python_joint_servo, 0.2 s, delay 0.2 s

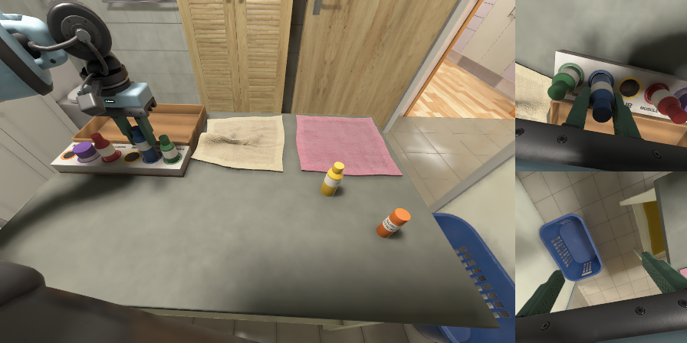R joints 28 113 22 95 114 -102 13, 420 -514 216, 0 0 -100, 0 100 0, 110. L joints 142 60 -99 102 -79 95 -130, 514 344 89, -1 -1 -100, -15 99 -1, 30. Torso joints 297. Base. Head 11 49. Camera 224 15 375, 65 13 -75, 20 -98 0
right.servo_j([0.492, 1.965, 0.381, 1.657, 1.994, -1.786, 0.228])
right.gripper.move(0.110)
left.servo_j([2.481, 1.047, -1.732, 1.774, -1.385, 1.650, -2.271])
left.gripper.move(0.030)
torso.move(0.297)
base.move(0.000, 0.000, 0.000)
head.move(0.199, 0.852)

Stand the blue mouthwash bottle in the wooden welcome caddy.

left.servo_j([2.438, 1.056, -1.738, 1.793, -1.415, 1.609, -2.265])
left.gripper.move(0.023)
head.move(0.197, 0.852)
